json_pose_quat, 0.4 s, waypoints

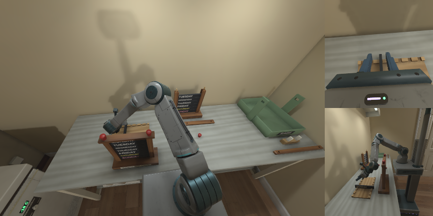R 578 377 139, 77 -1 -64, -1 -100 0, 37. Base. Camera 5 140 799, 70 -10 -71, -14 -99 0
{"arm": {"position": [0.578, 0.377, 0.139], "rotation": [0.001, 0.906, -0.006, 0.422], "gripper": 0.037}, "base": [0.000, 0.000, 0.000]}

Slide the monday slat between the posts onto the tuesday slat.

{"arm": {"position": [0.578, 0.376, 0.038], "rotation": [0.004, 0.906, -0.011, 0.423]}}
